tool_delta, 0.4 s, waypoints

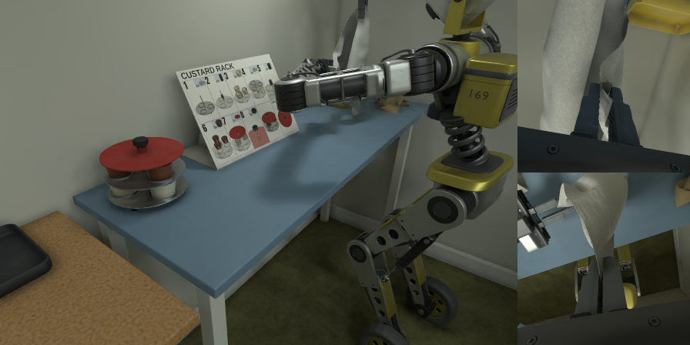R 363 70 1326, 6 99 -11, 72 4 69, 2. L 290 268 1303, 62 20 75, -77 -1 64, 10. Base. Camera 463, 0 46 89, 100 0 0

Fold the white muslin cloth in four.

R508504503498502473498 L493501484498511500495 B500500500
